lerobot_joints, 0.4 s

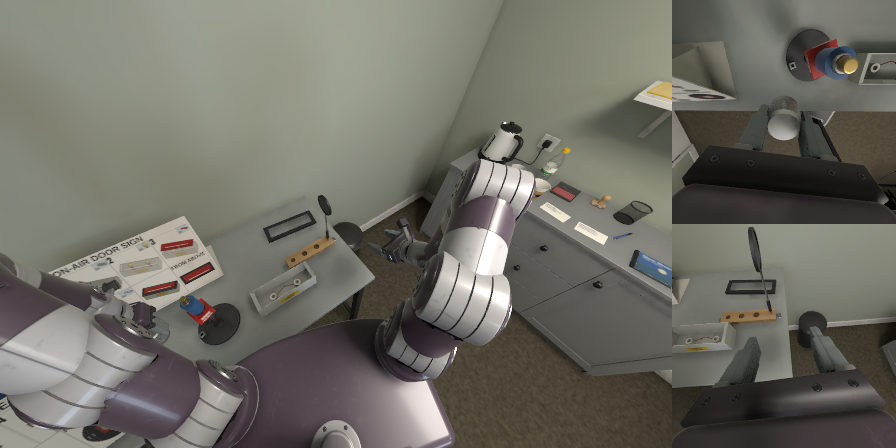R joints 44 7 54 118 117 53 -5, 388 -281 281, 76 26 -59, 38 -92 9, 70. L joints 45 32 -15 142 -2 21 146, 268 401 292, 0 2 -100, 16 -99 -2, 43. Torso joints 855. Base. Camera 14 -21 924, 59 -16 -79, -27 -96 0
{"right_j1.pos": 43.5, "right_j2.pos": 6.6, "right_j3.pos": 53.9, "right_j4.pos": 117.6, "right_j5.pos": 116.5, "right_j6.pos": 52.8, "right_j7.pos": -4.6, "right_grip.pos": 74, "left_j1.pos": 45.2, "left_j2.pos": 31.8, "left_j3.pos": -15.0, "left_j4.pos": 141.6, "left_j5.pos": -2.2, "left_j6.pos": 21.0, "left_j7.pos": 146.0, "left_grip.pos": 46, "t1.pos": 854.7, "forward.pos": 0.0, "left.pos": 0.0, "turn_left.pos": 0.0}

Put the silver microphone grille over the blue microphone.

{"right_j1.pos": 23.5, "right_j2.pos": 11.2, "right_j3.pos": 55.0, "right_j4.pos": 110.9, "right_j5.pos": 122.7, "right_j6.pos": 54.2, "right_j7.pos": -2.7, "right_grip.pos": 74, "left_j1.pos": 33.1, "left_j2.pos": 26.3, "left_j3.pos": -19.1, "left_j4.pos": 134.9, "left_j5.pos": -0.6, "left_j6.pos": 37.5, "left_j7.pos": 159.0, "left_grip.pos": 35, "t1.pos": 854.7, "forward.pos": 0.0, "left.pos": 0.1, "turn_left.pos": 0.0}
